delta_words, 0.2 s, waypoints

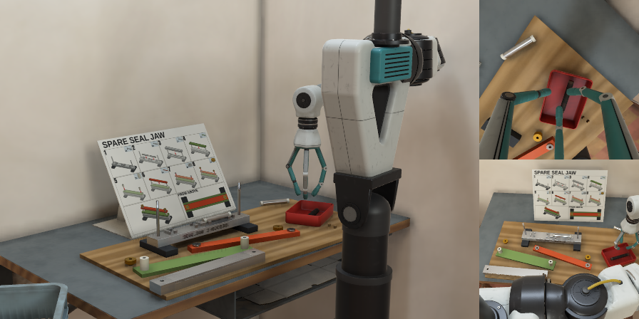R 204 589 2168, 0 100 0, 79 0 -62, 38, tips 0 -26 200, 22 13 200, -22 13 199. Base. Camera 674, 0 22 98, 100 0 0

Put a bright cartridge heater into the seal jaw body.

R left 40 up 7 away 55 cw 11 open 1t500500500i500500500m500500500 B500500500
